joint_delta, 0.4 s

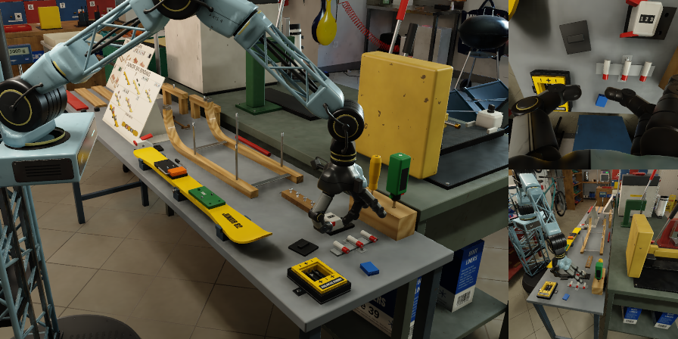R joints 20 52 0 79 0 49 -45, 805 -268 92, -1 1 -100, 91 41 0, 38, tips 0 -32 158, 30 125 156, 0 29 160, -30 125 157. Torso joints 555. Base. Camera 432 -1310 722, 14 91 -40, 99 -16 0

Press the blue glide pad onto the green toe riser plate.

R514603472323528572583499t500500500i500500500m500499500r500500500 B500500500
